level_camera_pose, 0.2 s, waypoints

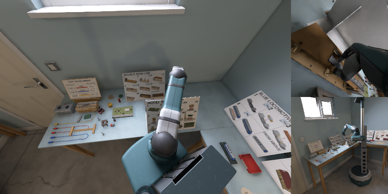R 230 774 597, -24 97 0, 0 0 -100, 1, tips 20 34 107, 19 54 106, 7 45 63. Base. Camera 858, 0 78 63, 100 0 0
R557693399476597500500500400001t500500500i500500500m500500500 B500500500

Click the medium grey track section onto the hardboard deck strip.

R556694399477597499500499400000t500517490i503486493 B500500501
